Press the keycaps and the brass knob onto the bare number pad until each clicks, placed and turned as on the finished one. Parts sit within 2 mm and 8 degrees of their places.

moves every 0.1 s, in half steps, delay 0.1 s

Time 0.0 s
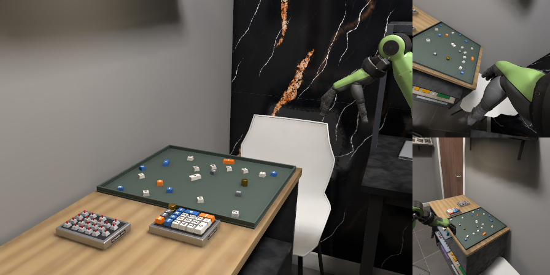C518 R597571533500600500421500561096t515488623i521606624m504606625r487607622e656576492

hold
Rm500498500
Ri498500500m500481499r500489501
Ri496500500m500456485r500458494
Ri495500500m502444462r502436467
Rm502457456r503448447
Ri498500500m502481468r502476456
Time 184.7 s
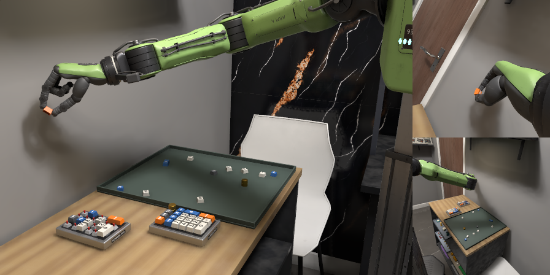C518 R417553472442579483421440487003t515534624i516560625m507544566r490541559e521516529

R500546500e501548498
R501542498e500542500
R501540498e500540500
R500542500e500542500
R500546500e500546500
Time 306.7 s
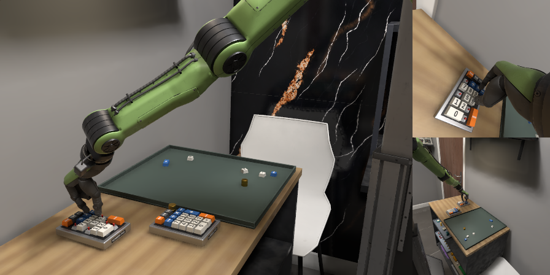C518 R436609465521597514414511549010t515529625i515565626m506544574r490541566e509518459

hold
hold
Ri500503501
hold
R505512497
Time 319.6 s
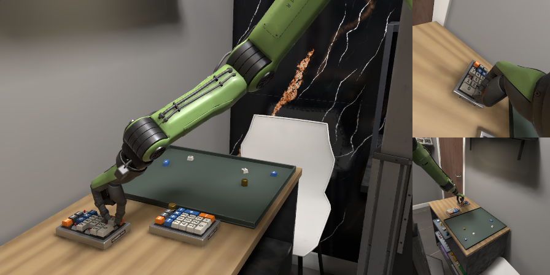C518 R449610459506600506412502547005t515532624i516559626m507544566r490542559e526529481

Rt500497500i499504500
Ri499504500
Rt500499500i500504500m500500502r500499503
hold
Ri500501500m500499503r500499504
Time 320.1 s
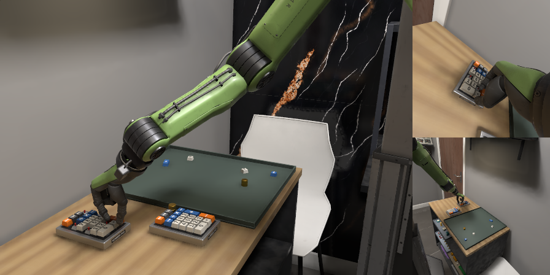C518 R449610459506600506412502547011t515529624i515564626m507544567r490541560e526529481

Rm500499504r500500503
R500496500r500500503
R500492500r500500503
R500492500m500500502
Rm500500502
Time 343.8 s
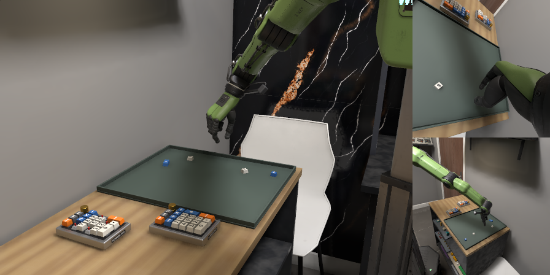C518 R517597565504597524418517445012t515528625i515566625m506544574r490540566e544510508

B499500472
R496500499 B499500487
R496500499
hold
hold
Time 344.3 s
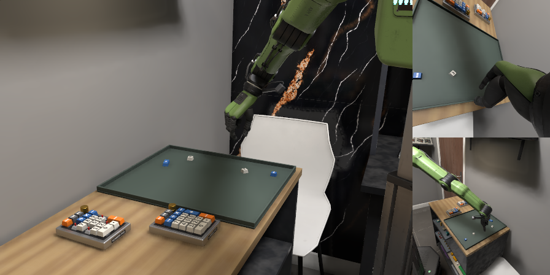C518 R528597571505597524414517451012t515528625i515566625m506544574r490540566e554510513

hold
hold
R503510487495502503500
R505522471489502504500
R507532455484504508500
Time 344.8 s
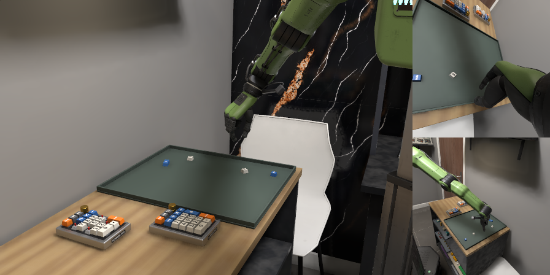C518 R528598569504598522414515451012t515528625i515566625m506544574r490540566e554511512

R509538443480504510500
R513542439480506510500
R511540440480506510500
R508532451484504508500
R506526464489504504500
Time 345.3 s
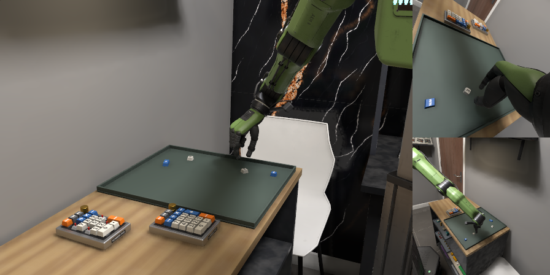C518 R531609554497600504411499454012t515528625i515566625m506544574r490540566e557519508

R502520478496502502500
R502514491
R501506498502500501500
hold
hold
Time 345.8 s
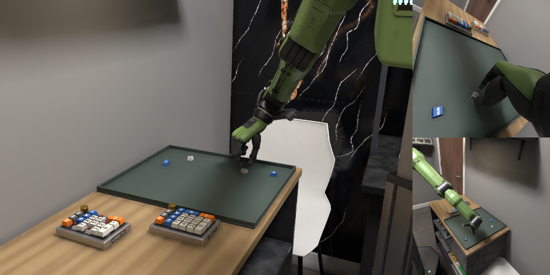C518 R531613550495600502411497455012t515528625i515566625m506544574r490540566e558523506

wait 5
R502506501503500500500
R499512502504500498500
R500516500506502499500
R500516500506502499500
R500514500506502499500
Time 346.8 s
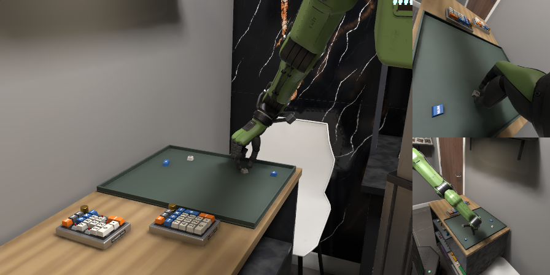C518 R531615550496600505410498456012t515528625i515566625m506544574r490540566e559523506

R500510500
hold
hold
hold
Rt500506500i500496500
hold
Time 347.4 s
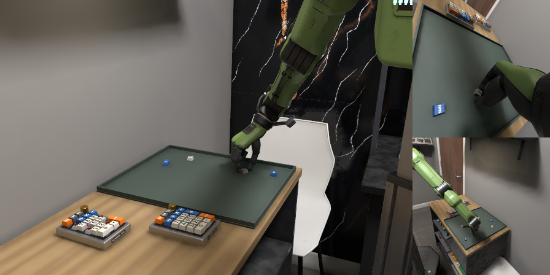C518 R531617550496600507410500456012t515528625i515566625m506544574r490540566e559524505

Rt500506500i500495500
Rt500506500i500495500
Rt500505500i500495500
Rt500503499i500498499
Rt501506498i501494498m500500498r500500498
Rm500500497r500500497
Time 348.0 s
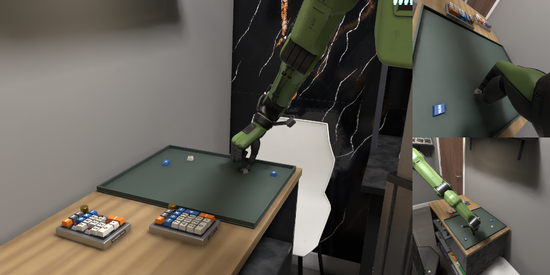C518 R531617550496600507410500456004t515534625i515561626m506544574r490540566e559524506

Rt500508498i501493498
Rm500500497r500500497
hold
Rm500500497r500500497
hold
Rm500500497r500501498
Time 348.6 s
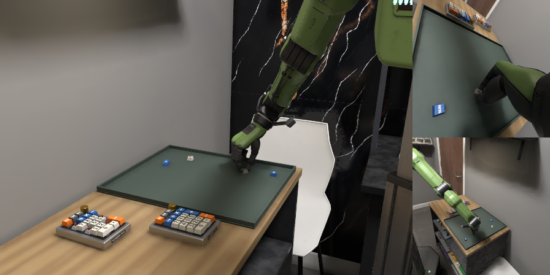C518 R531617550496600507410500456003t515535625i515561625m506544569r490540561e559524505

hold
hold
R500492500497500500500
R500484500496498499500
R500478500494496501500
R496476502493498499500
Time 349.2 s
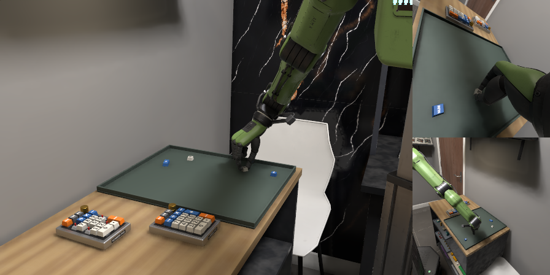C518 R531615550496600505410499456003t515535625i515561625m506544567r490541559e559523506

R474472510492506494500
R446468516491516488500
R419468515491524485500
R404470509494530482500
R396480497495532483500
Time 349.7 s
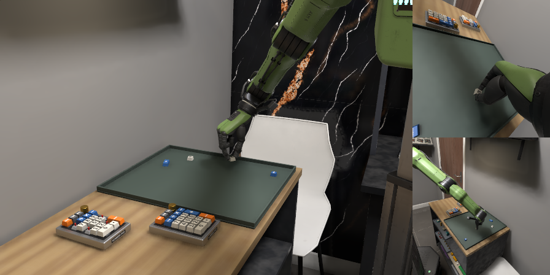C518 R519607553505600498406504467003t515535625i515561625m506544567r490541559e554516510

R394490486499534489500
R396502474502536494500
R398510465504536498500
R402514459508534503500
R409514454508534506500
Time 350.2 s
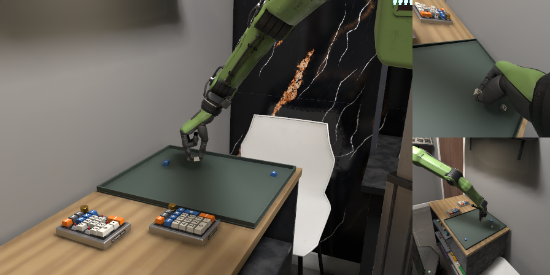C518 R491606546511599495401511498003t515535625i515561625m506544567r490541559e543505513

R419512451508534509500
R427508448510534510500
R438506446509534512500t502507498
R446504445507534513500
R458502447506536515500
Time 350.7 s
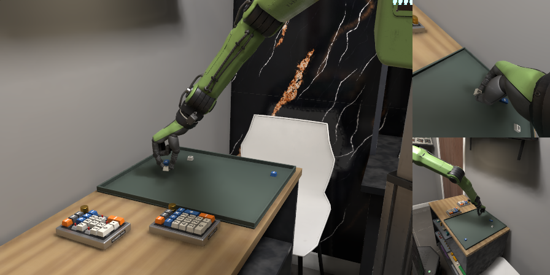C518 R472609533502600500405502530003t515535625i515561625m506544567r490541559e536502513

R468500447506536515500
R476498446504534514500
R484496446504534514500
R491498447502536514500
R494500447500536513500
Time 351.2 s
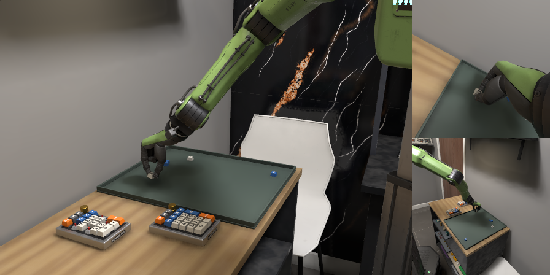C518 R464609519490599505420489559003t516535625i515561625m506544567r490541559e537507511

R494500447499536512500
R491498447500536510500
R489496446499536507500
R488494445498536506500
R483492444498538503500
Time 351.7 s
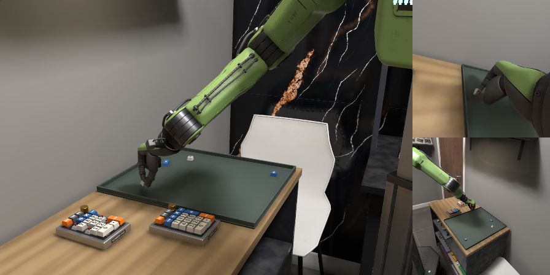C518 R462608504483598509445483582003t516535625i515561625m506544567r490541559e539521505

R482490442496538502500
R479488440496536499500
R476486440494536498500
R476486440492538497500t500507498
R477484441492538494500
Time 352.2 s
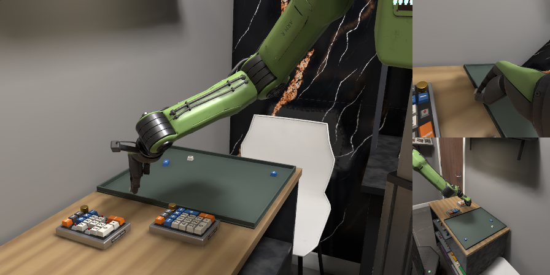C518 R456605489486598510476486596003t516535625i515561625m506544567r490541559e534536490

R476484440492536494500
R477486441491534493500
R476490446491536493500
R477494449491536493500
R477502451491536493500
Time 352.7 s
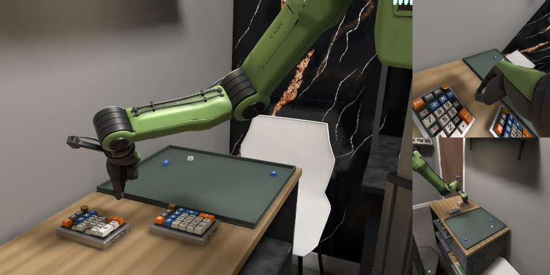C518 R450602473495600505509495599003t515535625i515561625m506544567r490541559e521543472

R481508457491536493500
R484514459492536494500
R487520465495534493500
R493520469497528495500
R497516478498520496500
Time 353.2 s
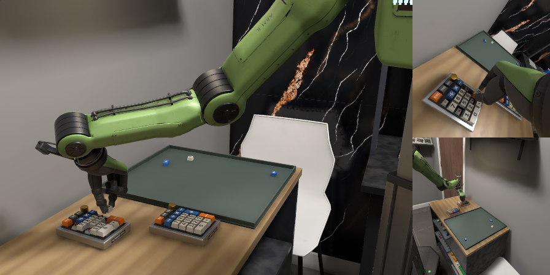C518 R446605462502600499540500591003t515535625i515561625m506544567r490541559e507541454

R500514487498512499500
R500512497
hold
hold
hold
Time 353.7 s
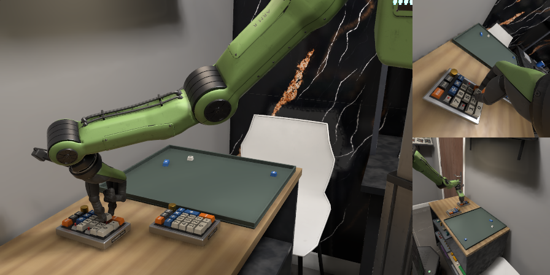C518 R446608460503600497547501588003t515535625i515561625m506544567r490541559e503539448

R499502502498496496500
R499504502495494493500
R497504500497494495500
R500506500498498499500
hold
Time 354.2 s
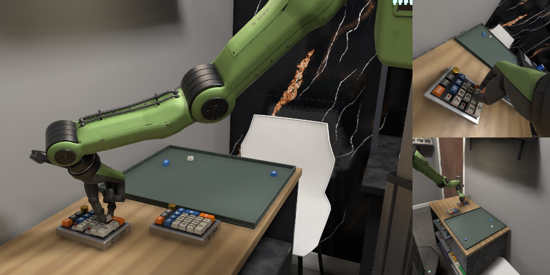C518 R446609460506600495544502590003t515535625i515561625m506544567r490541559e502538448

hold
hold
hold
R503498500
hold
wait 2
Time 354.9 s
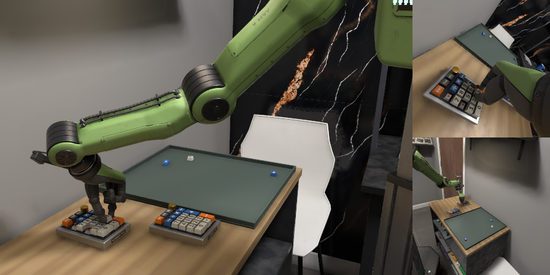C518 R446609460506600495544501590003t515535625i515561625m506544567r490541559e502539448

Rt500504499i501496499
Rt500499500i500499500
Rt500498500i500502500
Rt500497500i499503500
Rt500497500i499504500
Rt500497500i499504500
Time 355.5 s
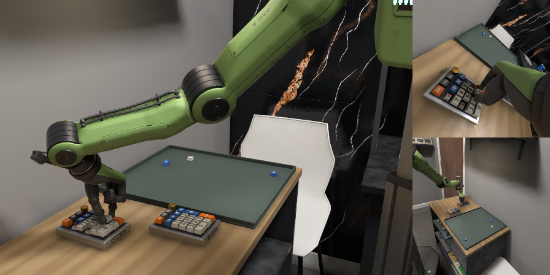C518 R446609460506600495544501590007t515532625i515563626m506544567r490541559e502538448

Rt500497500i500501500m500499503r500499503
Rm500498504r500499505
Rm500499504r500499505
Rm500499503r500500504
Rm500500502
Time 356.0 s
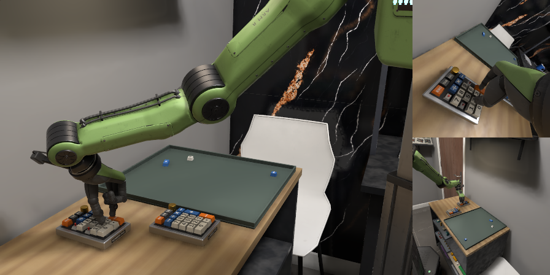C518 R446609460506600495544501590010t515529625i515565626m506543571r490540564e502538448

Rm500500502
R500498500
R500496500500500500500m500501502
R500494500
hold
hold
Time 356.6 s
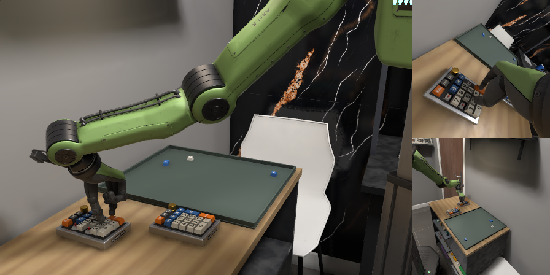C518 R446609460506600496544501590010t515529625i515565626m507543574r490540566e502538448

hold
R498500499497496495500
R497500498495492491500
R495498496493488489500
R498498496493488489500
R498498496493488489500
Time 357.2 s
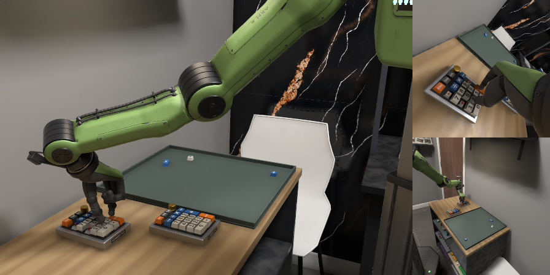C518 R446609460512599493540502592010t515529625i515565626m507543574r490540566e500537447

R495498496491490488500
R494500495490492487500
R491500493487494487500
R492500491486494489500
R495500491488494493500
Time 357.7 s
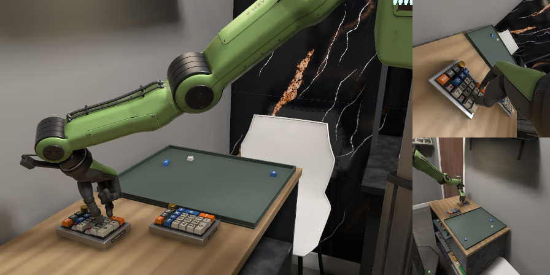C518 R445608458524596485532507594010t515529625i515565626m507543574r490540566e494531443

R498500493
R500500497498498499500
hold
hold
hold
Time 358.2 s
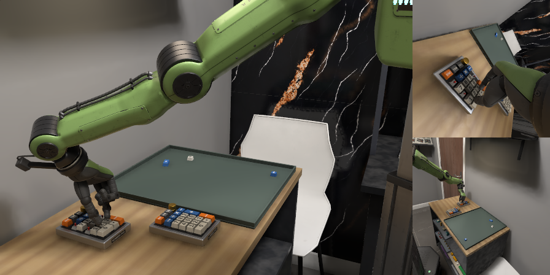C518 R444608457528594480530511595010t515529625i515565626m507543574r490540566e491527441

hold
hold
R499500502500500500500
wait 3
R500502500
R500510500e500510500
R498516499500500500500e500518500
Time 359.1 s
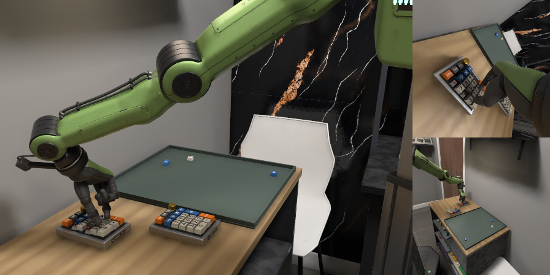C518 R444609457527594480530511595010t515529625i515565626m507543574r490540566e490527441

R498516499e500516500
hold
hold
R500512497
R498506496t500499499i500503500
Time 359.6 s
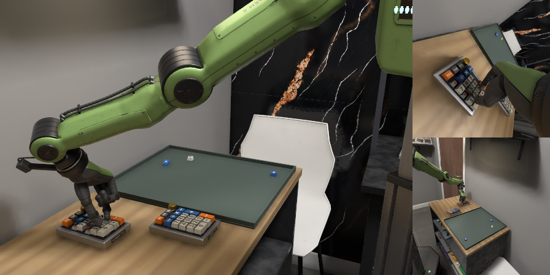C518 R444609457527594481530511595010t515529625i515563625m507543574r490540566e490530442

R498496496500500497500i500504500
R500488497501500498500
R498478503501498498500t500499500
R491468521502488501500i500499500
R483464540503480505500i500499500
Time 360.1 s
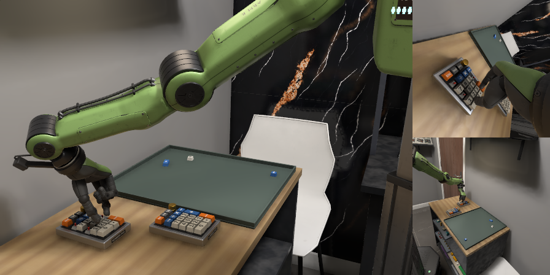C518 R443606458529594482528509595013t515528624i515567625m507543574r490540566e492531443

R481466559504472508500
R483472570508468509500
R488486577510466510500
R493498576511466511500
R497508579513466513500
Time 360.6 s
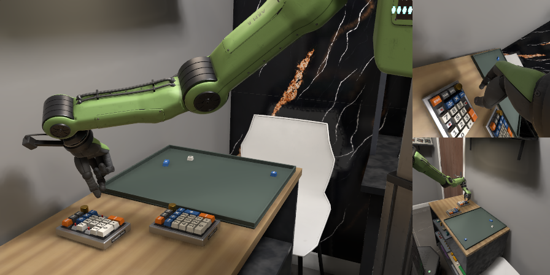C518 R439600475525597496501504600013t515527624i515566625m507543574r490540566e499536457

R498516580514468514500
R503520581514468514500
R504520579514468514500
R507520579513468513500
R509518576513468513500
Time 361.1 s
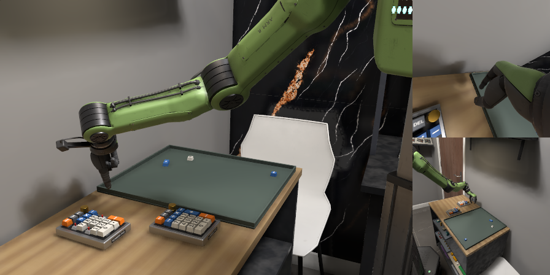C518 R439604497511598514471490595013t515527624i515566625m507543574r490540566e511538473

R513516574511466511500
R519512573511466509500
R523508571509464507500
R526504571509464505500
R530500569508464503500
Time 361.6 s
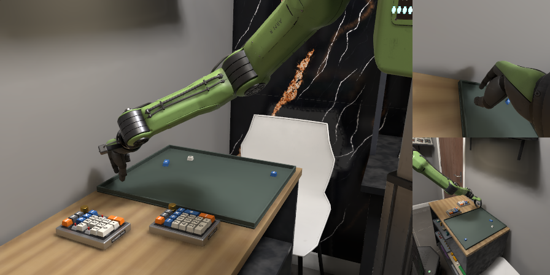C518 R443608517497597526444477580013t515527624i515566625m507543574r490540566e524534489

R531496570507464501500
R534494570505464497500
R534494573503464492500
R537490572500464490500
R537486572499464489500
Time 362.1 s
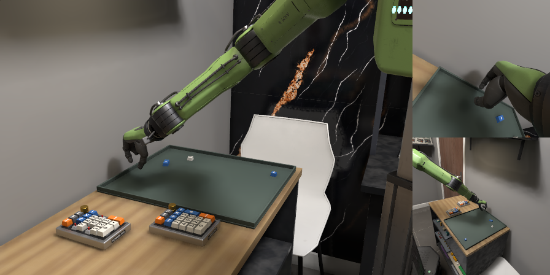C518 R451607537490595528421475556013t515527624i515566625m507543574r490540566e532521504

R537482570497466488500
R539478566497468485500
R539470564496468482500
R538464558495468481500
R536456554496468479500
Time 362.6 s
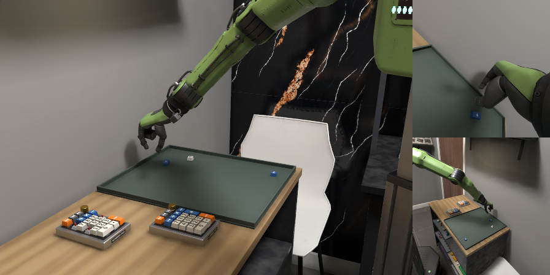C518 R461601555496597523405489529013t515527624i515566625m507543574r490540566e532507511

R536454548499470479500
R529458538501476483500
R521468524500484487500
R511482511499492494500
hold
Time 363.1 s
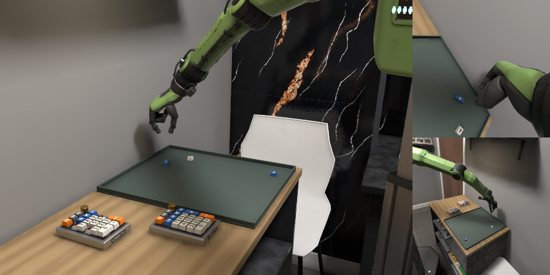C518 R469591565506597522400504507013t515527624i515566625m507543574r490540566e529498512

R503500500500500500500
hold
R500500500
R500508500e497508500
R500524500e497524500
R500540500e500538500
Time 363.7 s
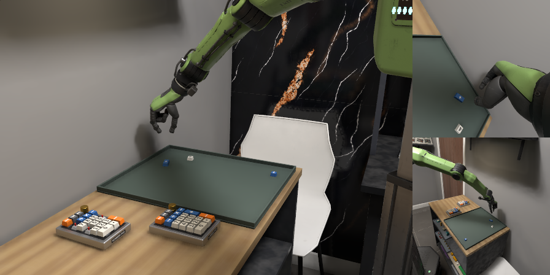C518 R469592565506597522400504507013t515527624i515566625m507543574r490540566e529499512

R497552500e503548500
R497556500e504552501
R499550502e503548500
R499546502e500544500
R499546502e500544500
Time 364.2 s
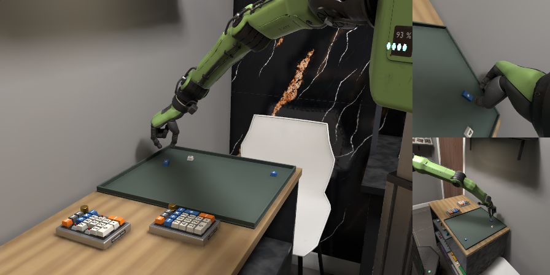C518 R469605565505597523400504507013t515527624i515566625m507543574r490540566e530511512

R499542502e497542500
R499532502e494534501
hold
hold
hold
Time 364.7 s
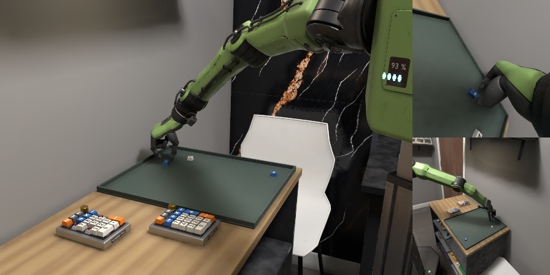C518 R469613565506597522400504507013t515527624i515566625m507543574r490540566e529520512

hold
hold
R500506500502500501500
R501512498503502502500
R501516498505502504500
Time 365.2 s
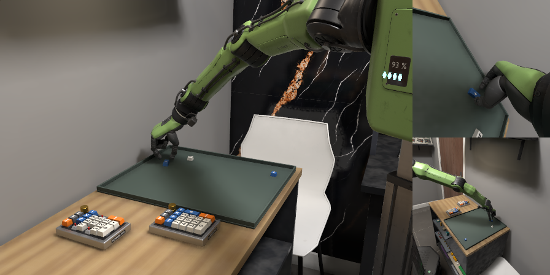C518 R469613565505597523400504507013t515527624i515566625m507543574r490540566e529521512

R501516498503502505500
R501516498502500504500
R500510500502500504500
R500504500
hold
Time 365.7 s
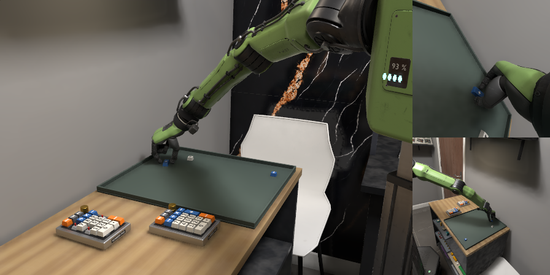C518 R469617565502597525400500508012t515527624i515566625m507543574r490540566e531524512

hold
hold
Rt500504500i500497500
Ri500496500
Rt500505500
Rt500504500i500495500
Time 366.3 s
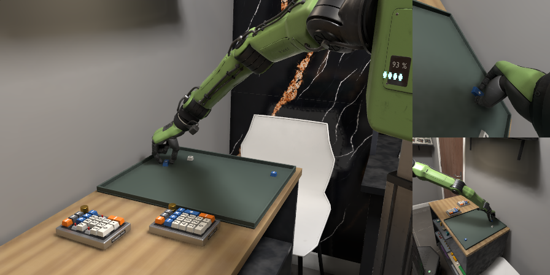C518 R469617565502597526400500508009t515530624i515564625m507543574r490540566e532525512

Rt500504500i500495500
Rt500504500i500495500
Rt500504500i501493500
Rt500501500i500496499
Rt501505498i502492497m500500499r500500499
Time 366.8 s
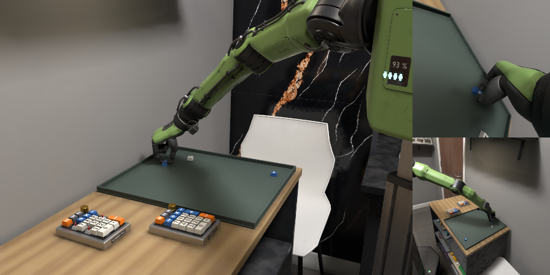C518 R469617565502597526400499508004t515534625i515561627m507543574r490540566e532525512

Ri501493497m500500497r500500497
Rt501508498i501491498
Ri501492498m500500497r500500497
Rm500500497r500500497
Rm500500497
